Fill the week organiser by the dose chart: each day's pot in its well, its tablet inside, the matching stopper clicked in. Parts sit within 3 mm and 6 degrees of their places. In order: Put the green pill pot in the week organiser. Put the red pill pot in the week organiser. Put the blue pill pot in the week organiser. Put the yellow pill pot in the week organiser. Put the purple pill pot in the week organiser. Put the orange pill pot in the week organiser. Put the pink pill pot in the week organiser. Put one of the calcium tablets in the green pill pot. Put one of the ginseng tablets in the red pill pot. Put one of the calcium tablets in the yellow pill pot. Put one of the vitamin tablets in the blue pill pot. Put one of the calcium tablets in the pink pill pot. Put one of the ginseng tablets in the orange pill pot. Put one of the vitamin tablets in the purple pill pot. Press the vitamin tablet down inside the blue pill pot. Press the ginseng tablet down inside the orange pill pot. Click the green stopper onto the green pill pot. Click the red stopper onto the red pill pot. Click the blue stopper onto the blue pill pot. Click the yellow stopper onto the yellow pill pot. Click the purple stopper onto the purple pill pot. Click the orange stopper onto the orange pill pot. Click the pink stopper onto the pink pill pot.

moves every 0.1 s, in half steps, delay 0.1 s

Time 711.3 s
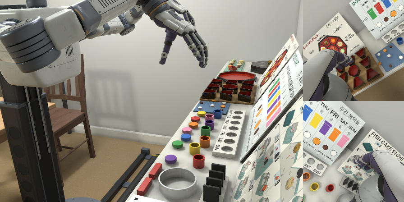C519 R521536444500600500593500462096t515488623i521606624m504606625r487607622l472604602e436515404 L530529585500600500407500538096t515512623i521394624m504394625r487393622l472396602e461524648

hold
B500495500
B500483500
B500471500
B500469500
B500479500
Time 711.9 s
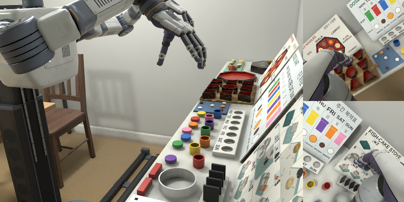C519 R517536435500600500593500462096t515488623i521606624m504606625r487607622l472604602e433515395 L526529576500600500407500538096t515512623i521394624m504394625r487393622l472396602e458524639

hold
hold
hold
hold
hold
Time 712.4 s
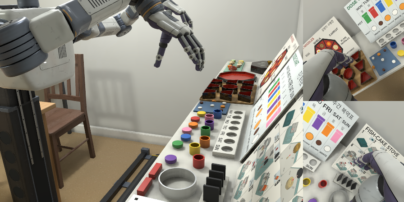C519 R517536435500600500593500462096t515488623i521606624m504606625r487607622l472604602e432515393 L526530576500600500407500538096t515512623i521394624m504394625r487393622l472396602e457524637

hold
hold
hold
hold
Lr500503501
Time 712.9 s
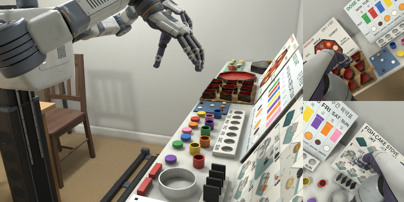C519 R516536434500600500593500462096t515488623i521606624m504606625r487607622l472604602e432515393 L526529575500600500407500538096t515512623i521394624m504394625r487393622l472396602e457524637

R498500496 Li501500500m501500500r500525500l501510505
Li502500500m502500500r501555484l504540505
Lr502560458l507562484
Li502500500r502540446l506553457
Ll503526455
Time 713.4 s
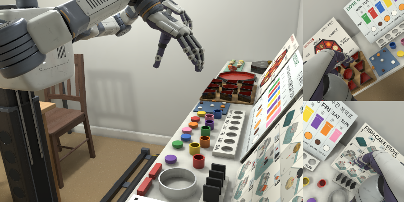C519 R516536434500600500593500462096t515488623i521606624m504606625r487607622l472604602e432515393 L526529575500600500407500538096t515512623i523395624m506394625r489454595l477449600e457524637

Ll500503472
Lr501500495l500500493
Ll501500498
Ll501500498e506512497
Ll501500498e511516493
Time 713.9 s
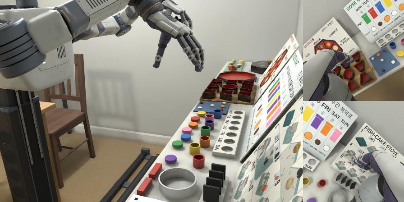C519 R516536434500600500593500462096t515488623i521606624m504606625r487607622l472604602e432515393 L526529575500600500407500538096t515512623i524395624m506394625r490460566l479462562e457524637

Le513520491
R491500493 L501506490t500490501i500514501m500511500l500500499e513514491
R468502479 L505522470t500488501i500515501m500512500e510502495
R441500463 L508538449t500487501i500513500m500512500e521510488
R418500447 L510552427t500488500i500511500m500512500
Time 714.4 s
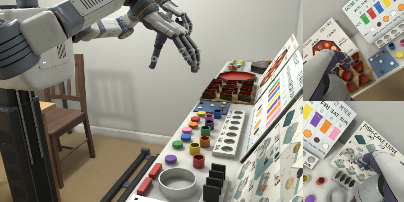C519 R512536431500600500593500462096t515488623i521606624m504606625r487607622l472604602e429516391 L527532571500600500407500538081t515502624i524408626m506404625r491460566l479461560e460527635

R405498438 L516560411t500487500i500512500m500512500
R403500437 L516564407t500488500i500512500m500512500
R403500439 L516564409t500488500i500505500m500512500
R401500439 L516564411t500496500i500505500m500505500
R403500439 L515562413t500497500m500505500
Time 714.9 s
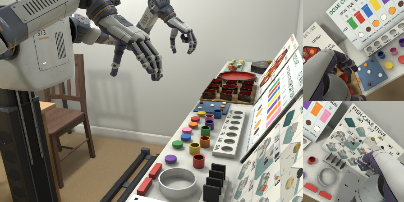C519 R487536415500600500593500462096t515488623i521606624m504606625r487607622l472604602e405518377 L531548548500600500407500538048t515485624i524422625m506422625r491460566l479461560e474541622

R403500437 L516564411t500497500
R405500438 L516566409t500496499i500502499m500503499
R409500442 L516564411t501481496i499510498m500510497r499499498l500499498
R422498451 L516564411t500496500i500503500m500503500r499500500l500500499
R445498465 L516564411t500503501i500498501m501498501l501500500
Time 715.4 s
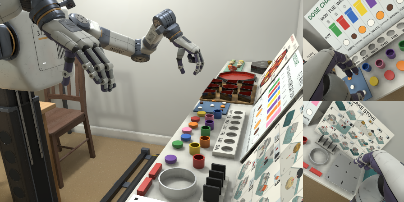C519 R462536399500600500593500462096t515488623i521606624m504606625r487607622l472604602e374519372 L535565525500600500407500538029t516474623i523430624m506429624r490460565l479461559e484554604

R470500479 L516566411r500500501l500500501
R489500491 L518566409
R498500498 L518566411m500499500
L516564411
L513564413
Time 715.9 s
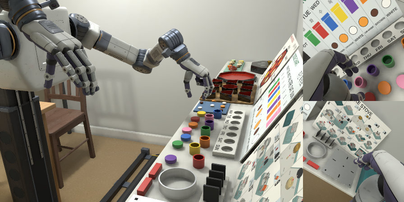C519 R456536395500600500593500462096t515488623i521606624m504606625r487607622l472604602e362519373 L540583501500600500407499538041t515481624i524426626m507425625r490460566l478461560e488563584

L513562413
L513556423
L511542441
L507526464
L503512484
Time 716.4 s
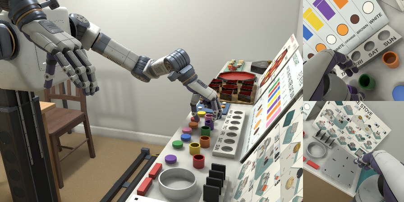C519 R456536395500600500593500462096t515488623i521606624m504606625r487607622l472604602e363519373 L543596481500600501407499538041t515481624i524426626m507425625r490460566l478461560e488568566

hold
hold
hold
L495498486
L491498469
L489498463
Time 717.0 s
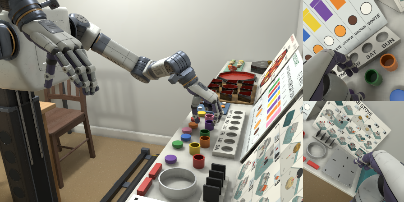C519 R456536395500600500593500462096t515488623i521606624m504606625r487607622l472604602e363519373 L543597478500600500407500538041t515481624i524426626m507425625r490460566l478461560e488569561

L493500467e502492476
L496500482
L499500494
hold
hold
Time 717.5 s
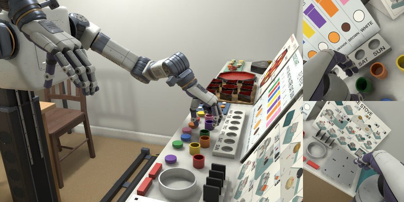C519 R456536395500600500593500462096t515488623i521606624m504606625r487607622l472604602e362518373 L541597473500600500407500538041t515481624i524426626m507425625r490460566l478461560e489568558

L500512500
L498526500
L498534500
L498530500t500499500i500501500
L498520500t500494499i500503499m500502499
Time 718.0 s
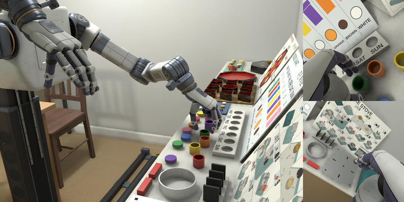C519 R456536395500600500593500462096t515488623i521606624m504606625r487607622l472604602e362518373 L541601473500600500407500538041t515481624i524426626m507425625r490460566l478461560e487569558

L500510498t500497500i500502500m500503500
L500504498t500494499i500503499l501500499
Lt500501500i500501500l501500500
Lt500496500i500502500m500502500l501500499
Lt500498501i500503501m500505500l500500501
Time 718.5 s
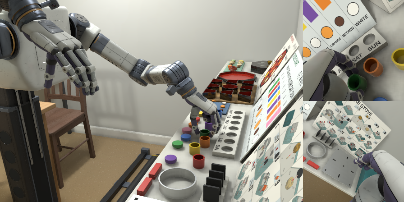C519 R456536395500600500593500462096t515488623i521606624m504606625r487607622l472604602e362518373 L541604472500600500407500538033t515477624i524429625m506428625r490460566l479461559e487570558

Li500504500
Lt500501500i500505500m500502500
Li500503500m500499500
Lt500491498i500503499m500503499l500500499
Lt501484497i499504499m500506498r500500497l501500497
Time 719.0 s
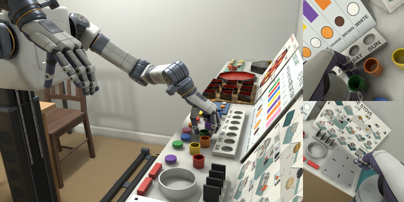C519 R456536395500600500593500462096t515488623i521606624m504606625r487607622l472604602e362518373 L541604472500600500407500538030t515477624i524433626m507431625r490460566l479461560e487570558

Lt501487498m500505499
L500496500t501488497m499506498r500500497
L500476502498500498500i499506498r500500497l501500497
L504454504496500496500m500507498
L515448517497500494500t501488497i499507498m500507498r500500497
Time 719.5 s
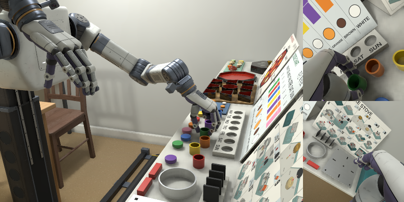C519 R456536395500600500593500462096t515488623i521606624m504606625r487607622l472604602e362518373 L541599473502600499407502538027t515474624i523432625m506431625r490460561l479461555e487570559

L529456535499500494500r500500497l500500498
L547474556499500494500
L560492571497500492500r500499497l500500498
L567502580495500492500e502490566
L567502580495500492500
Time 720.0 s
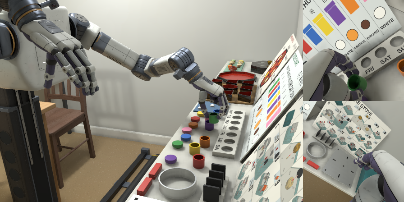C519 R456536395500600500593500462096t515488623i521606624m504606625r487607622l472604602e362518373 L552594485508600497408508538027t515474624i523432625m506431625r490460558l479460553e489567567

L569498580497500490500i500506499r500499499l500499499
L567500580497500490500
L567500580495500490500
L568500578495500490500t501487497r499499499l500499499
L564502574497500492500t502485496i499507498m500508497
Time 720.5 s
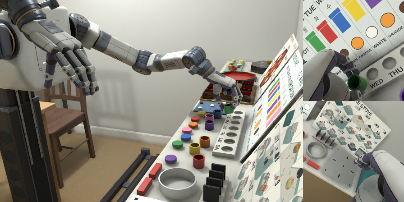C519 R456536395500600500593500462096t515488623i521606624m504606625r487607622l472604602e362518373 L570593507516598493409518537027t515474624i524433625m506431625r490459557l478460552e488564582

L558504569497500492500t502483496i499508498m500509497r499499499l500499499
L540514550497498492500r500499499
L524526530
L509520511500500498500r500499500
hold
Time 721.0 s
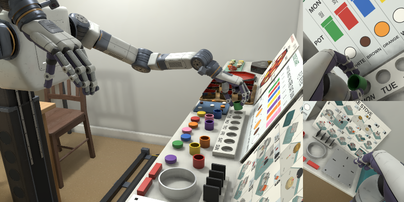C519 R456536395500600500593500462096t515488623i521606624m504606625r487607622l472604602e362518373 L582597520522597491410524536026t515473624i524433625m506432625r490457555l478458551e487563588

hold
hold
hold
L500508498
L500514496502500500500
L498514496
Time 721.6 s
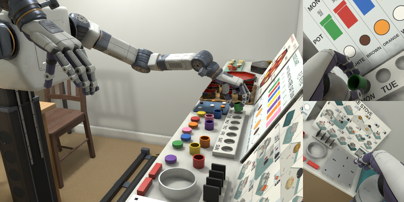C519 R456536395500600500593500462096t515488623i521606624m504606625r487607622l472604602e362518373 L582599520522597491410524537026t515473624i524433625m506432625r490457556l478458551e487564587

L498508498502500500500
L498506500502500504500
L500506500503500508500
L504506500507500513500
L506506499508500519500
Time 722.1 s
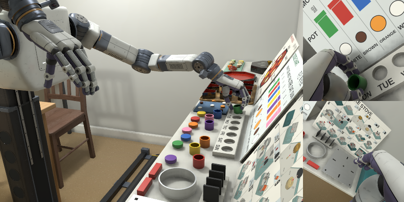C519 R456536395500600500593500462096t515488623i521606624m504606625r487607622l472604602e362518373 L581600519518598494409519537026t515473624i524433625m506431625r490457556l478458551e487564586

L508508497510500521500
L508508495508500521500
L506508497507500517500
L504508498505500510500
L502506498503500506500
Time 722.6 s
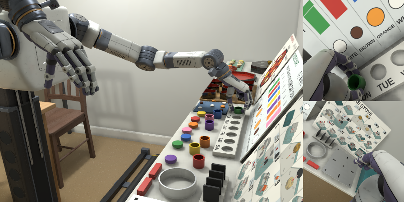C519 R456536395500600500593500462096t515488623i521606624m504606625r487607622l472604602e362518373 L583603519501600501408500538026t515473624i524433625m506432625r490457556l478458551e493558576

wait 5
L502504500
hold
hold
hold
Lt501491498i499504499m500504499
Lt500499500i500500501m500501500
Lt500502500i500498500m500498500
Lt500503500i500496500m500496500
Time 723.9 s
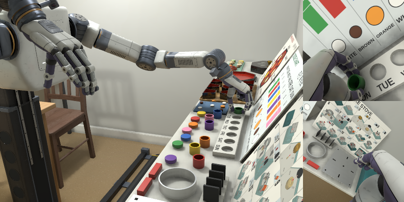C519 R456536395500600500593500462096t515488623i521606624m504606625r487607622l472604602e362518373 L583603519500600502407499538027t515474625i524432625m507431625r490457556l478458551e493558575

Lm500497500
Li500498500
Lm500501500
hold
L500488498t500505500i500496500m500497500r500502504l500501503
L498468496t500504500i500495500r500501503e505484508
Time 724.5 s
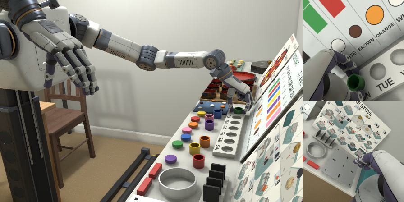C519 R456536395500600500593500462096t515488623i521606624m504606625r487607622l472604602e362518373 L583603519499600502407499538033t515477625i524429625m507429625r490457556l478458551e493558575

L488460481r500502507l501502506
L473472460i500499500r500500504l501501504
L460488432r500500504l500500503
L451496418r500500502l500500502
L446500409498500500500r500500502
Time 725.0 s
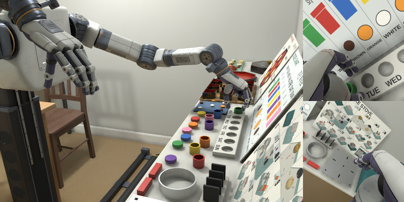C519 R456536395500600500593500462096t515488623i521606624m504606625r487607622l472604602e362518373 L575597506500600502407499538041t515481625i524425625m507425625r490459563l478460557e494558572

L444500409
L444500409r500500502l501500501
L444500407r500501501
L444502407r500501501l501500501e499504446
L446500409r500501501
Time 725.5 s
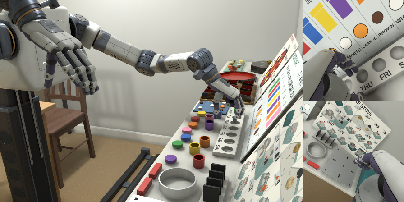C519 R456536395500600500593500462096t515488623i521606624m504606625r487607622l472604602e362518373 L562597484500600501407500538041t515481625i524425625m507425625r490459565l479460559e493561563

L446498409
L444498409
L444500409
L444500407
L446500409
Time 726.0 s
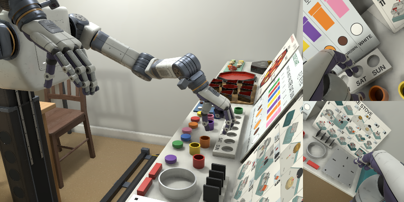C519 R456536395500600500593500462096t515488623i521606624m504606625r487607622l472604602e363519373 L547597460500600501407500538041t515481625i524425625m507425625r490460566l479461559e491562546

L445500411e482488430
L445500411498500500500
L447500413e482476430
L454502426e489468443
L467500445e495466459
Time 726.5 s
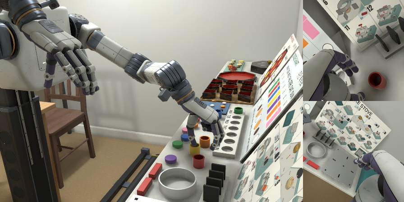C519 R456536395500600500593500462096t515488623i521606624m504606625r487607622l472604602e362518373 L533597436500600500407500538041t515481625i524425625m507425625r490460566l479461559e486559527

L480502470e498480478
L493502489e501490492
hold
L502500500
hold
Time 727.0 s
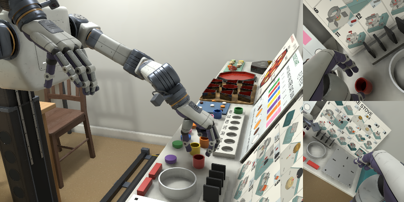C519 R456536395500600500593500462096t515488623i521606624m504606625r487607622l472604602e362518373 L530597431500600500407500538041t515481625i524425625m507425625r490460566l479461559e485553521

hold
hold
hold
L498498500
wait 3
L500514500e502498502
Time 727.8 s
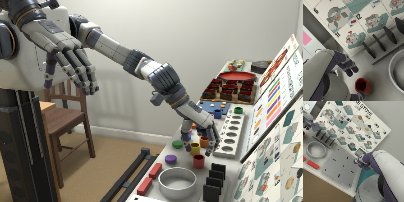C519 R456536395500600500593500462096t515488623i521606624m504606625r487607622l472604602e362518373 L530597430500600500407500538041t515481625i524425625m507425625r490460566l479461559e485553521

L500526500e506492504
L500532502e506494504
L500530502t500499500e506492503
L500520500t500494499i499503499m500503499r500500499e504492502
L502508500t500497500i500503500m500503500r500499500e506490501
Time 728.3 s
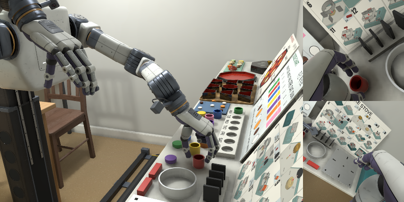C519 R456536395500600500593500462096t515488623i521606624m504606625r487607622l472604602e362518373 L529604431500600500407500538040t515481625i524425625m507425625r490460566l479461559e487552521

L500504500t500494499i500503500m500503499r500500499
Lt500501500m500501500r500500501
hold
Lt500497500i500504500m500504500
Lt500497500i500504500
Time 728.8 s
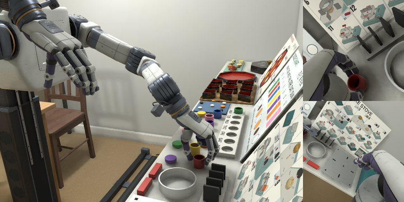C519 R456536395500600500593500462096t515488623i521606624m504606625r487607622l472604602e363519373 L530604431500600500407500538034t515477624i524428625m507428625r490460566l479461559e487551521

Li500504500m500504500
Lt500502500i500505500m500499500r500500499
hold
Lt500497500i500501500m500501500
Lt501488498i499501499m500505499r500500498l500500498
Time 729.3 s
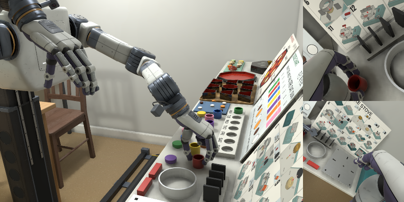C519 R456536395500600500593500462096t515488623i521606624m504606625r487607622l472604602e363519373 L529604430500600500407500538030t515478624i524434626m507430625r490460566l479461559e487551521

Li499501499r500500497
L500486500t501493498m500503499l501500497e506488504
L500460502498500498500t500493498i499505499m499504499r500500497e515476509
L509446515498500496500t500491498m499505499r500500497l501500498e522474522
L519452534498500496500t500490498i499506499l500500498
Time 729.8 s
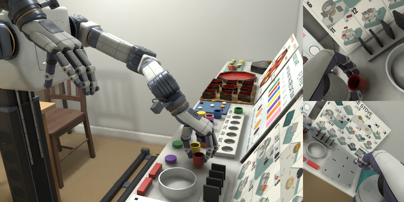C519 R456536395500600500593500462096t515488623i521606624m504606625r487607622l472604602e362518373 L530601431501600499407501538028t516474624i523433625m507431625r490460563l479460556e489549522

L537468559499500494500t501489498m500506499r500500497l500500498
L549486579497500494500t501488498i500506499m500506498l500500498
L556498591497500494500t501487497i500507498m500507497r500499497l500499498
L556502593497500494500l500499498e526500593
L558500595499500494500t501486496r500499498l500499498
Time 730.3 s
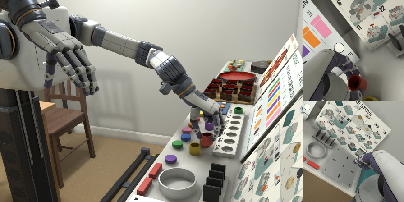C519 R456536395500600500593500462096t515488623i521606624m504606625r487607622l472604602e362518373 L539593447506600497408507538027t515474624i524433625m506432625r490460559l479460553e496548540

L558500593499500494500m500507498
L556502593497500494500t501485496r499499499l500499499
L556502593497500494500i499507498
L556500593497500494500r499499499e501492580
L558500593497500492500t501485496r500499499
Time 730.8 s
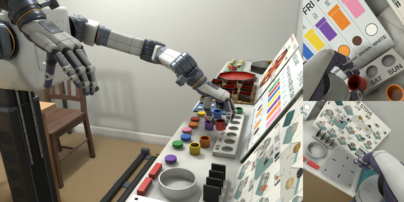C519 R456536395500600500593500462096t515488623i521606624m504606625r487607622l472604602e362518373 L555594472512599495408513537026t515474624i524434625m506432625r490459557l478459551e499548563

L558500593497500492500t501484496m500508497r500498499
L556502593499500494500
L556500591499500494500
L555500589497500494500e489490557
L544508572497500494500e490492543
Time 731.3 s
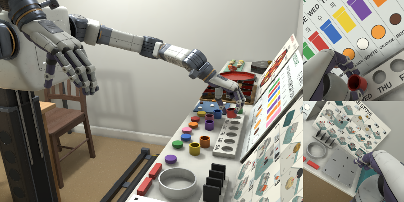C519 R456536395500600500593500462096t515488623i521606624m504606625r487607622l472604602e362518373 L570594496519598492409520537026t515474624i524434625m507432625r490457556l478458551e497547581

L530522549499498494500
L514526523
L503514506
hold
L500500500
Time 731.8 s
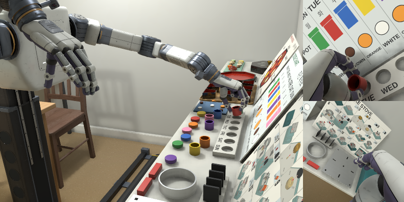C519 R456536395500600500593500462096t515488623i521606624m504606625r487607622l472604602e362518373 L577597508522597491410524536026t515474624i524434625m507432625r490457556l478458551e495547588

hold
L500504500
L498508498
L498512496502500498500
L498510498
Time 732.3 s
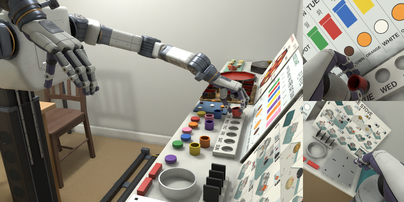C519 R456536395500600500593500462096t515488623i521606624m504606625r487607622l472604602e362518373 L577599507522597491410524536026t515474624i524434625m507432625r490457556l478458551e495547587

L498508500502500502500
L498506500501500506500
L502506498505500510500
L506506499507500517500
L508506499508500521500
